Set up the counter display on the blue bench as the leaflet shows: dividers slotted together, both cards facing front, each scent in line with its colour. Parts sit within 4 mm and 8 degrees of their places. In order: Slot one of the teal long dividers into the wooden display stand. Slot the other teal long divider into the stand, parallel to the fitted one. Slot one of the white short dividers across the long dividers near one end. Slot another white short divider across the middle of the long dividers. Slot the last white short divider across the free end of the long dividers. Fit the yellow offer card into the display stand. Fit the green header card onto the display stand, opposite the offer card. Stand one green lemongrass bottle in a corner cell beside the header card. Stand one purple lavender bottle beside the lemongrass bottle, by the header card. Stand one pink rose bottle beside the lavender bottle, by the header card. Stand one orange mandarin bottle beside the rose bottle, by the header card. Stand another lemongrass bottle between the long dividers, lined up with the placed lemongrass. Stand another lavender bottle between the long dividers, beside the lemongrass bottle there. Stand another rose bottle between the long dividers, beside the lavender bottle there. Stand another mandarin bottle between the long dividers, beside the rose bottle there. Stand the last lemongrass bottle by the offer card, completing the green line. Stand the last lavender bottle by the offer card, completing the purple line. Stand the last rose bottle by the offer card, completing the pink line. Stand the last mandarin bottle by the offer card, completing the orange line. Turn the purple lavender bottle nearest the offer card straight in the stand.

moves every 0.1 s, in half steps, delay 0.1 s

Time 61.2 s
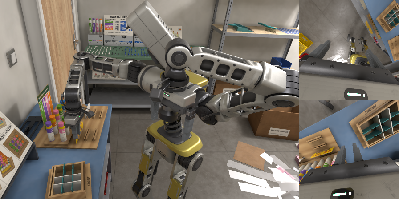C530 R426673463499600499485499401023e422608535 L521597378500600500432500574110e591561377

R502460606500538498500
R500466608502538498500
R496472608502538500500
R494480606500540500500
R494488606500540500500
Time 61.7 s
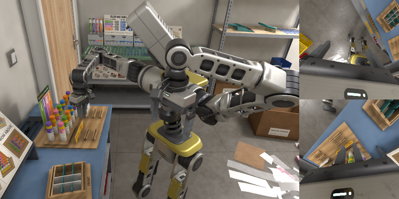C530 R426664492498600498451498413023e440611563 L521597378500600500432500574110e591561377

R490494602502540500500
R488500598502538500500
R486510594500538500500e585522546
R486518590500540500500e579522536
R484526588500540500500e571516527
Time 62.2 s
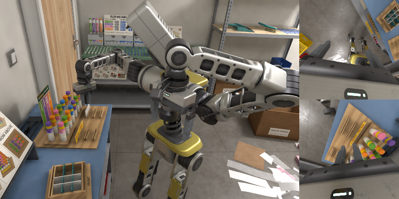C530 R423665517498600498423498436023e464617578 L521597378500600500432500574110e591561377

R480532586502538500500e560508521
R476540585502538500500e550508515
R476546587500538500500e546510511
R474552589500538502500e538508507
R472556591500538502500e530506505
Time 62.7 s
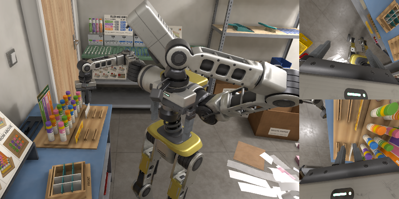C530 R417676541498600499406498466023e477620582 L521597378500600500432500574110e591561377

R472558591500536502500e518508502
R472560589500532500500e508510500
R477564574500528500500e500512498
R481566556502522502500e492514496
R489554532502516502500
